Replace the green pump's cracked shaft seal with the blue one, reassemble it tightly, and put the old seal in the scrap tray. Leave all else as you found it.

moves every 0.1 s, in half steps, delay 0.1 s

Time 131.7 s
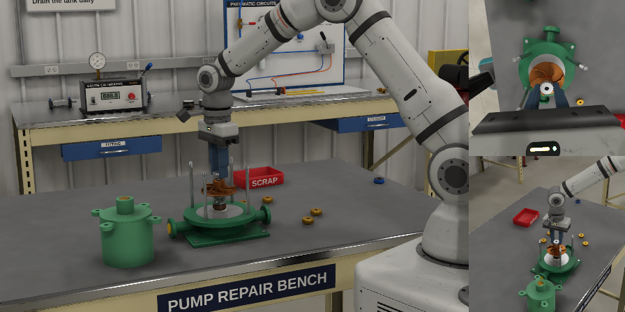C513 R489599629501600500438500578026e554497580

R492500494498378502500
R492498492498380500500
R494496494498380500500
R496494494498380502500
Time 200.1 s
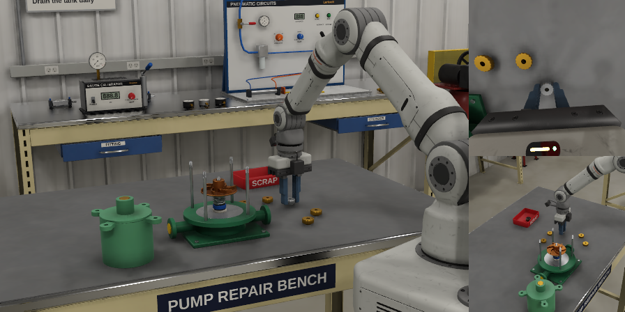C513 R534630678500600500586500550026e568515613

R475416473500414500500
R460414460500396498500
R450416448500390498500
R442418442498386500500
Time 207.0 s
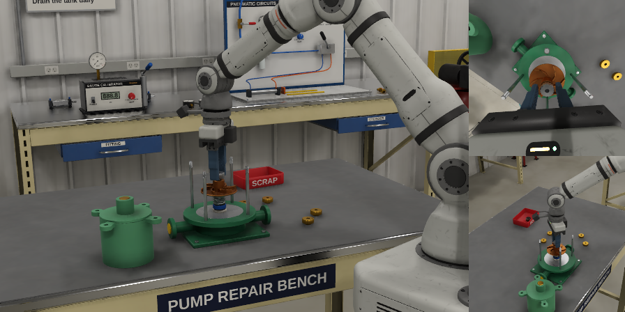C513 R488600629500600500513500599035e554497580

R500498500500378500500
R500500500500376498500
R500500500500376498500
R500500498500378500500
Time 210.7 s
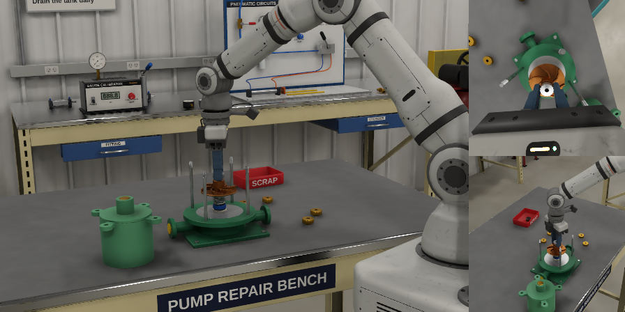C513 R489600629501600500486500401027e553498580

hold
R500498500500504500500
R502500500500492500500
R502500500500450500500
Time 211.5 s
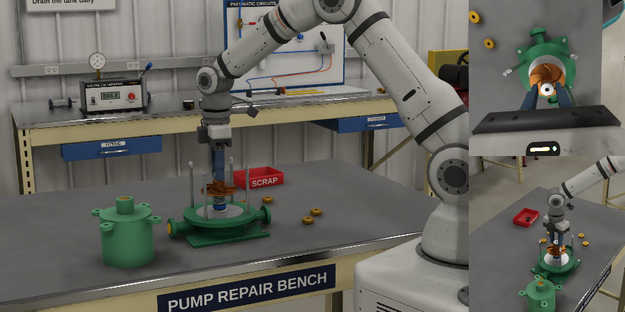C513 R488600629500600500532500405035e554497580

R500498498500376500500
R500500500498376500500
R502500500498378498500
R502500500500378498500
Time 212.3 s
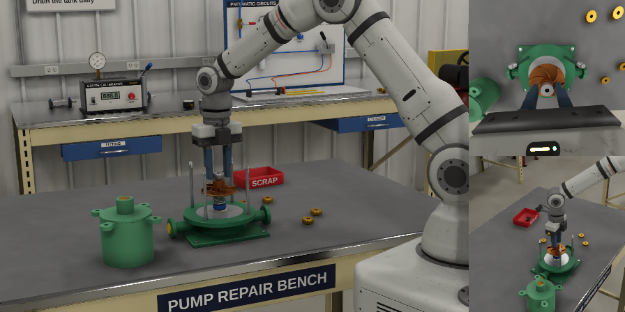C513 R488600629500600500579500561035e554497580

R500498498500378500500
R500500500500378500500
R500500500500376498500
R500500500500376498500
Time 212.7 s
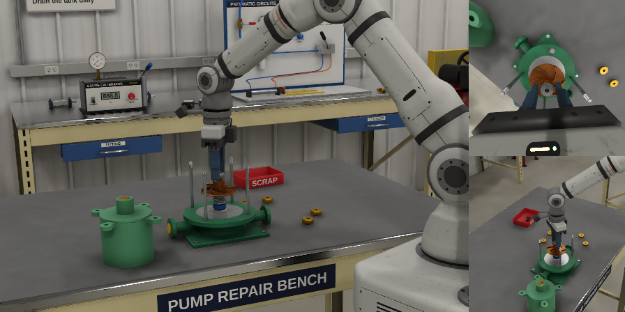C513 R488600629500600500513500599035e554497580

R500500500498378500500
R502500500498378500500
R502498500500376500500
R500498498500376500500
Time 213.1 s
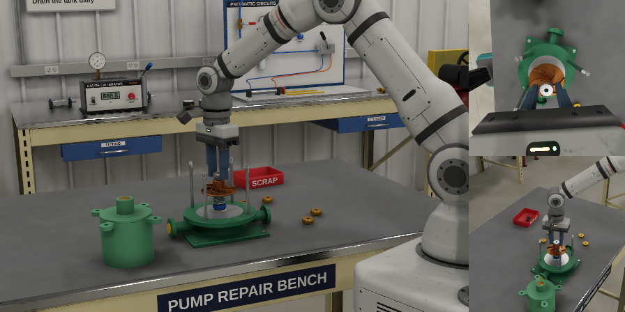C513 R488600629500600500431501572035e554498580

R500500498500386500481
R500500500500428500500
R500500500500472500500
R500498500
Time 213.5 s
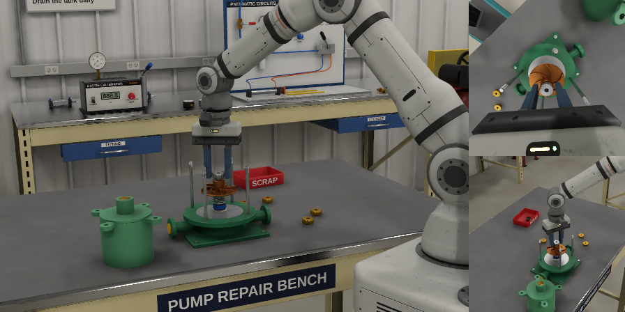C513 R488600629500600500401500515030e554497580

hold
hold
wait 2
R498500500500546500500
R498500500500590500500
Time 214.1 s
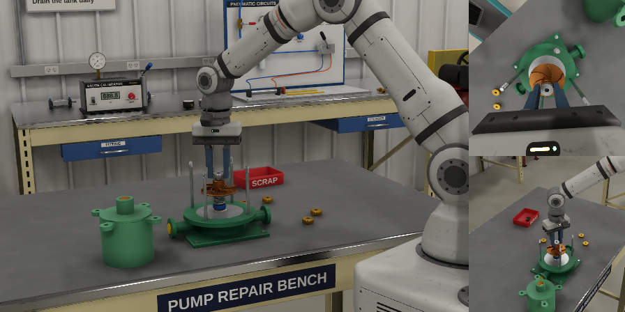C513 R489600629500600500403501525027e554497580

R498500500502612500500
R498500500502614500500
R498500500502614500500
R498500500502614502500
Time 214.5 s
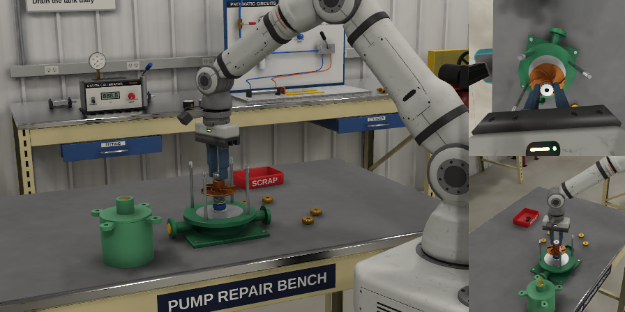C513 R489600629501600500443501582027e553498580

R498500500502614502500
R498500500502614502500
R498500500502614500500
R498500500502616500500
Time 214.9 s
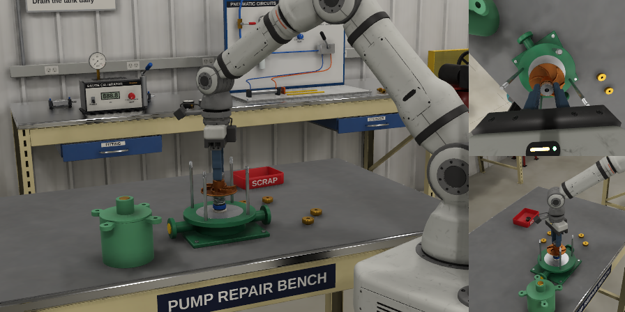C513 R489600629500600500521500598027e554497580

R498500500502616500500
R498500500502614500500
R498500500502614500500
R498500500502614500500
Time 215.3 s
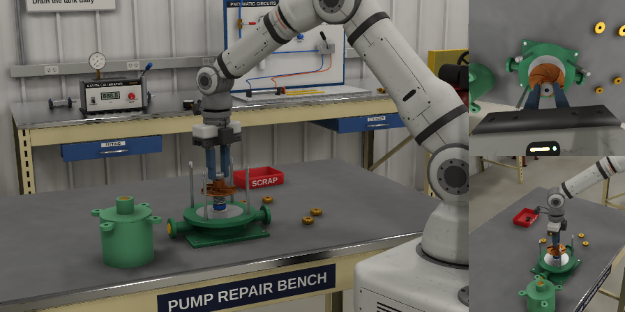C513 R489600629500600499586500552027e553498580

R498500500502614500500
R498500500502614500500
R498500500502614500500
R498500500502614500500
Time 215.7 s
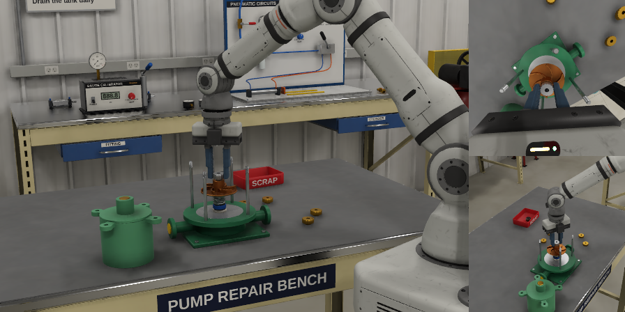C513 R489600629500600500596500473027e554498580

R498500500502616500500
R498500500500616500500
R498500500500614500500
R498500500502614500500
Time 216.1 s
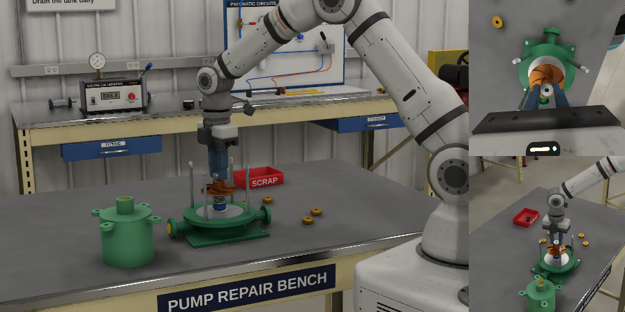C513 R489600629501600500536499407027e553498580

R498500500502614500500
R498500500502606500510
R498500500502570502508
hold
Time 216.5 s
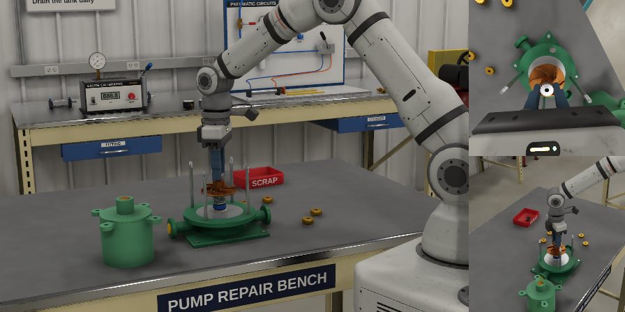C513 R488600629500600500468500405033e554498580

hold
R502500500500492500500
R500500500500454498500
R500500500500410498500
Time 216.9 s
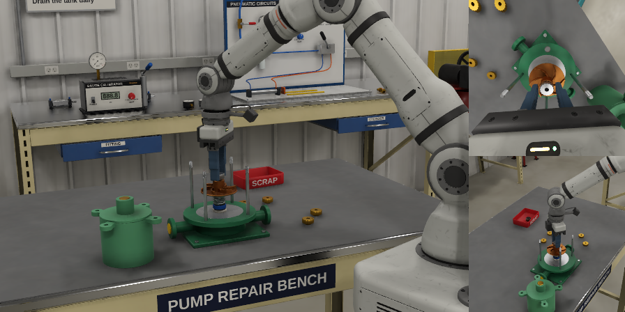C513 R488600629500600500472500404035e554497580

R500500500500386500500
R502498500500382500500
R502498500498382500500
R500500498498382500500
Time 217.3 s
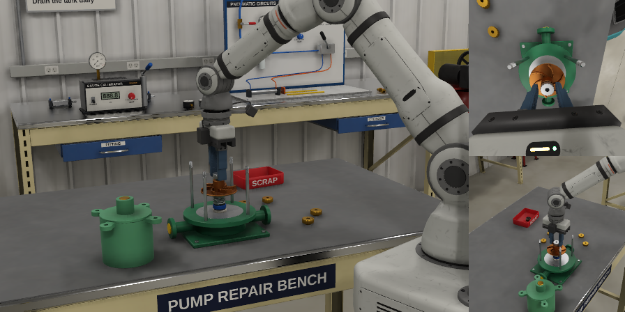C513 R488600629500600500549500413035e554497580

R500500500500382500500
R500500500500382500500
R500498500500384500500
R500500500500384500500
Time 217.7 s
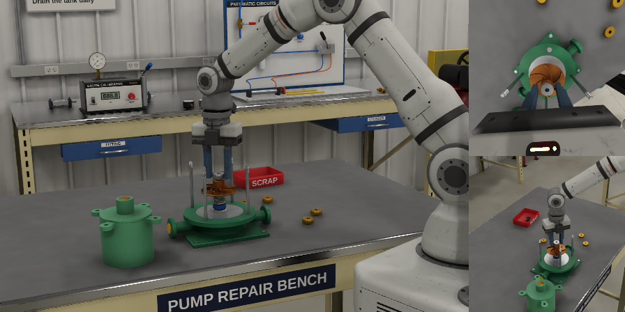C513 R488600629500600500600500491035e554497580

R500500500500382500500
R500500498500382498500
R500500500500382498500
R500500500500382500500
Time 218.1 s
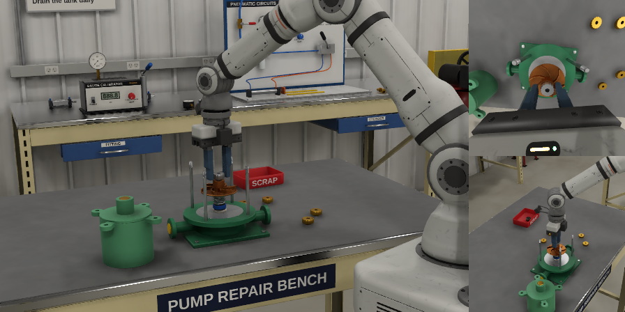C513 R488600629500600500572500569035e553498580

R502498500498382500500
R502498500500382500500
R500500500500382500500
R500500500500382500500
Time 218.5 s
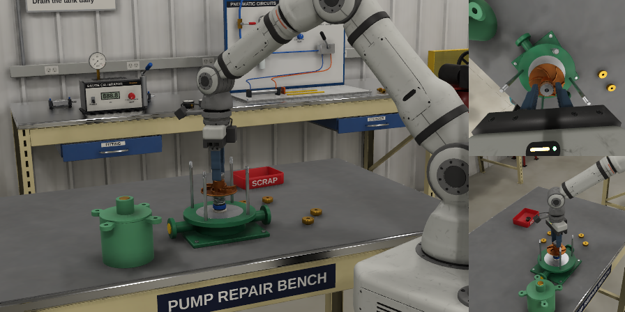C513 R488600629500600500506500600035e554497580

R500500500500382498500
R500500500500382500500
R500500498500382500500
R500498500500384500500
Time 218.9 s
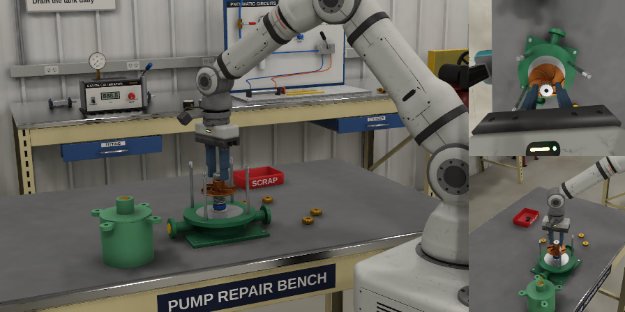C513 R488600629500600500428500570035e553498580

R500498500500382500500
R500500500500390500481
R500500500500430500500
R500500500500474500500
